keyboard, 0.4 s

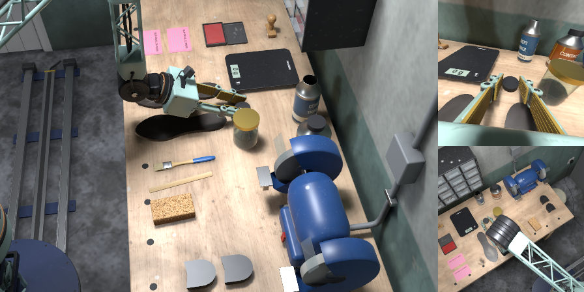R 52 1162 1058, 87 47 15, 18 -1 -98, 47. Camera 1189, -1 79 61, 100 1 0

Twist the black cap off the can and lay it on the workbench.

> z18
